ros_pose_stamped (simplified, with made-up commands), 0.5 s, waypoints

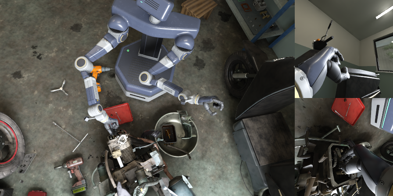R 659 -74 345, 69 58 -43, -63 18 -76, 1, tips 18 38 124, 24 57 126, 5 50 123, -10 43 56, -22 42 51. L 453 484 677, 66 75 4, 41 -31 -86, 12, tips 18 -28 106, 17 -66 108, 6 -43 74, -10 -40 66, -22 -39 60. Base. Camera 881 61 1641, -38 1 -92, -24 97 11
right_pose: {position: {x: 0.6587, y: -0.0737, z: 0.3445}, orientation: {x: -0.635, y: 0.559, z: -0.080, w: 0.527}}
right_gripper: {position: 0.0008}
right_thumb: {thumb_x: 0.0175, thumb_y: 0.0380, thumb_z: 0.1237}
right_index: {index_x: 0.0244, index_y: 0.0573, index_z: 0.1263}
right_middle: {middle_x: 0.0054, middle_y: 0.0503, middle_z: 0.1231}
right_ring: {ring_x: -0.0098, ring_y: 0.0434, ring_z: 0.0556}
right_little: {little_x: -0.0221, little_y: 0.0416, little_z: 0.0510}
left_pose: {position: {x: 0.4526, y: 0.4837, z: 0.6771}, orientation: {x: -0.691, y: 0.063, z: -0.424, w: 0.582}}
left_gripper: {position: 0.0122}
left_thumb: {thumb_x: 0.0179, thumb_y: -0.0275, thumb_z: 0.1061}
left_index: {index_x: 0.0175, index_y: -0.0665, index_z: 0.1076}
left_middle: {middle_x: 0.0064, middle_y: -0.0430, middle_z: 0.0736}
left_ring: {ring_x: -0.0100, ring_y: -0.0402, ring_z: 0.0658}
left_little: {little_x: -0.0215, little_y: -0.0389, little_z: 0.0596}
base: {forward: 0.0000, left: 0.0000, turn_left: 0.000}

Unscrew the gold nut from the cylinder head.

right_pose: {position: {x: 0.6592, y: -0.0745, z: 0.3428}, orientation: {x: -0.820, y: 0.201, z: -0.321, w: 0.429}}
right_gripper: {position: 0.0000}
right_thumb: {thumb_x: 0.0126, thumb_y: 0.0497, thumb_z: 0.1198}
right_index: {index_x: 0.0215, index_y: 0.0449, index_z: 0.1218}
right_middle: {middle_x: 0.0062, middle_y: 0.0513, middle_z: 0.1241}
right_ring: {ring_x: -0.0099, ring_y: 0.0436, ring_z: 0.0554}
right_little: {little_x: -0.0216, little_y: 0.0412, little_z: 0.0515}
left_pose: {position: {x: 0.4531, y: 0.4836, z: 0.6770}, orientation: {x: -0.691, y: 0.063, z: -0.424, w: 0.582}}
left_gripper: {position: 0.0128}
left_thumb: {thumb_x: 0.0178, thumb_y: -0.0275, thumb_z: 0.1060}
left_index: {index_x: 0.0174, index_y: -0.0666, index_z: 0.1076}
left_middle: {middle_x: 0.0064, middle_y: -0.0439, middle_z: 0.0730}
left_ring: {ring_x: -0.0100, ring_y: -0.0401, ring_z: 0.0658}
left_little: {little_x: -0.0216, little_y: -0.0390, little_z: 0.0600}
base: {forward: 0.0001, left: -0.0001, turn_left: 0.000}
